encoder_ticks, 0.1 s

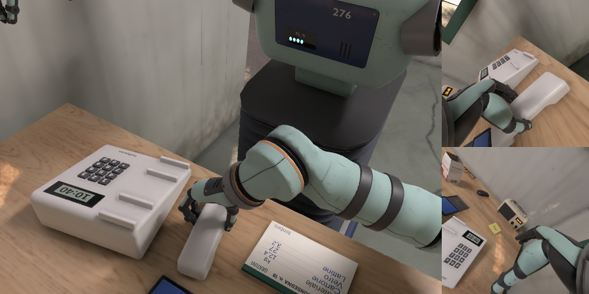R joints 157 102 -111 121 -113 89 -158, 497 -301 315, 0 0 -100, 100 0 0, 81, tips 13 -10 103, 18 89 104, 3 90 105. L joints 68 36 -47 106 91 -83 16, 497 -13 32, 0 0 -100, -22 98 0, 38, tips 13 -11 105, 19 -62 105, 4 -62 106. Torso joints 115. Camera 797 179 513, -64 -38 -67, -53 85 3
3831,3212,788,3423,766,3066,252,81,13,-10,103,18,89,104,3,90,105,2824,2460,1515,3254,3082,1108,2236,38,13,-11,105,19,-62,105,4,-62,106,115

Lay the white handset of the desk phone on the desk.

3831,3211,788,3422,766,3066,252,81,13,-10,103,18,89,104,3,90,105,2825,2460,1515,3253,3082,1107,2236,43,13,-9,105,19,-65,105,4,-66,106,115
